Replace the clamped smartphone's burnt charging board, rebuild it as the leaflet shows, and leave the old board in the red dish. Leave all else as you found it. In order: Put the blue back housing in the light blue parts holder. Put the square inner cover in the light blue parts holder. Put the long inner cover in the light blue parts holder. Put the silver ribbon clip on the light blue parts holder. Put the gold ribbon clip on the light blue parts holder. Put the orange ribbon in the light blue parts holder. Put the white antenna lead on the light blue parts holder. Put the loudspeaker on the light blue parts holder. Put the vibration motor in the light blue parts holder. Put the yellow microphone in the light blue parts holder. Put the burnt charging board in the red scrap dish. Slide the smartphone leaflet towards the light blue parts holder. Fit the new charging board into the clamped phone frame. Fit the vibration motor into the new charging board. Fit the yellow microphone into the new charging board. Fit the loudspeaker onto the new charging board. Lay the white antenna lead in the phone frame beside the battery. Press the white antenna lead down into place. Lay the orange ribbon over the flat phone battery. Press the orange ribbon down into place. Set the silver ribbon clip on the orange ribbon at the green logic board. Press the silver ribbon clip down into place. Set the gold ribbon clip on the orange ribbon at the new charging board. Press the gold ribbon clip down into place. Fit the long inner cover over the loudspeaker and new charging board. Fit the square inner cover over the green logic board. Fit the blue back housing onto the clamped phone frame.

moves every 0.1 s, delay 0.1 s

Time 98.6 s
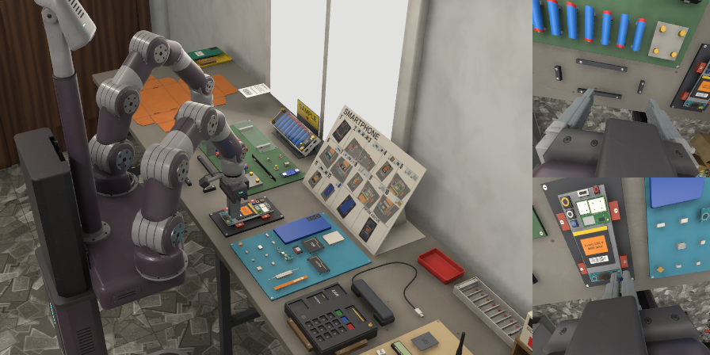C535 R484827663499600501547501412008e463719621 L456809732500600500546500411094e425704692

R527502464
R521509471
R515516479
R509515487
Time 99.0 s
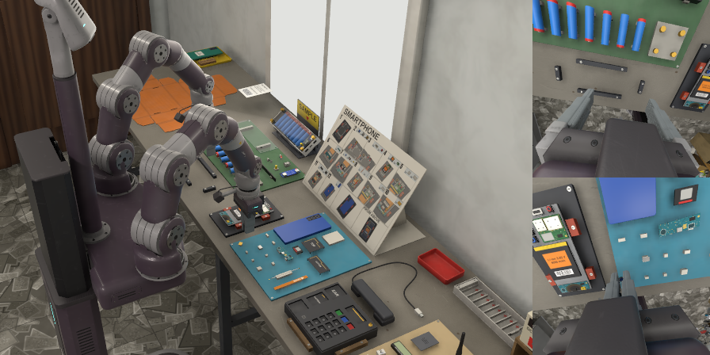C535 R495832648499600500547500412008e471719614 L456809732500600500546500411094e425704692

R504510493
R501506496
hold
hold
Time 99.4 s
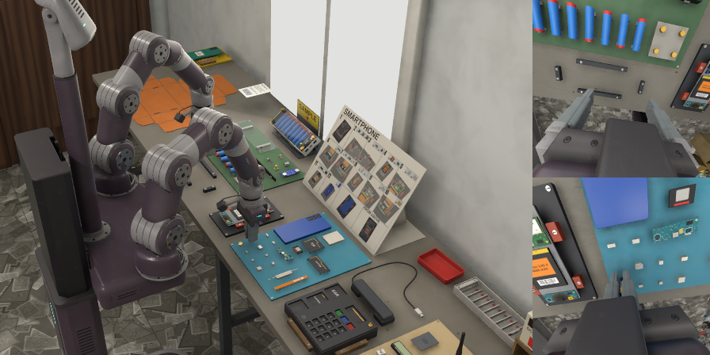C535 R496835647500600500547500412008e472721615 L456809732500600500546500411094e425704692

hold
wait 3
R499505499
R499510499
R500509500
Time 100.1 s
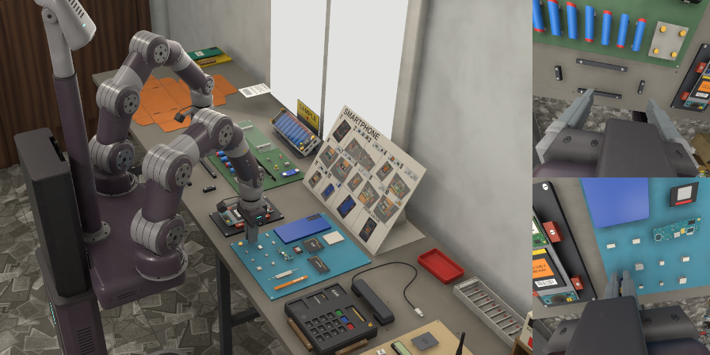C535 R496837647500600500547500412008e473722616 L456809732500600500546500411094e425704692

R500506499
R500504499
R499503499
hold
